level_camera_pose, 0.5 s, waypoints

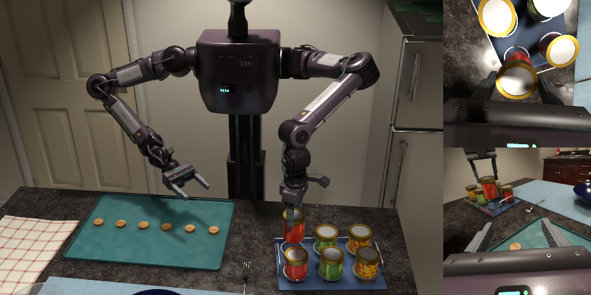R -130 949 1369, 64 21 -74, -75 0 -66, 84. L 185 937 1201, 0 100 0, -44 0 -90, 69. Base. Camera 1101, -2 49 87, 100 4 0
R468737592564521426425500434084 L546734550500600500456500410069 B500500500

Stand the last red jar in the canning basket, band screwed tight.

L546741551501600500456500410056
